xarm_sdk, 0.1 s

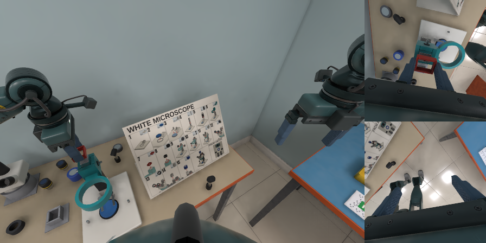R 369 -297 330, 0 1 -100, 0 -100 -1, 110. L 373 312 260, 0 1 -100, -86 -51 -1, 40. Base. Camera 113 2 612, 75 2 -66, 2 -100 0
right.set_servo_cartesian([368.8, -297.2, 330.2, -179.6, -0.1, 0.0])
right.set_gripper_position(850)
left.set_servo_cartesian([372.7, 311.5, 259.6, -179.7, 0.3, -59.5])
left.set_gripper_position(307)
base.move(0.0, 0.0, 0.0)

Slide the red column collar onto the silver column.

right.set_servo_cartesian([368.8, -297.2, 330.0, -179.6, -0.1, 0.0])
left.set_servo_cartesian([373.7, 311.6, 254.3, -179.7, 0.3, -59.4])
left.set_gripper_position(230)
